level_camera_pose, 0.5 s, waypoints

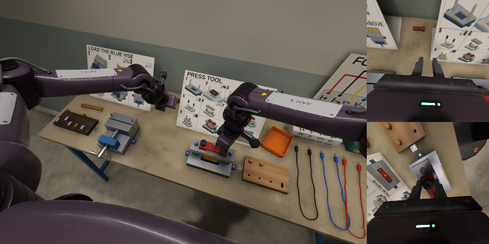R 170 620 335, 0 100 -1, -66 -1 -75, 33. L -66 575 537, 17 84 52, 95 0 -32, 23. Base. Camera 1617, 0 80 60, 100 0 0
R542655334500600499434499425033 L483644384517584552595500468023 B500500500

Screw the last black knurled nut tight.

R542655334500600500534500406033
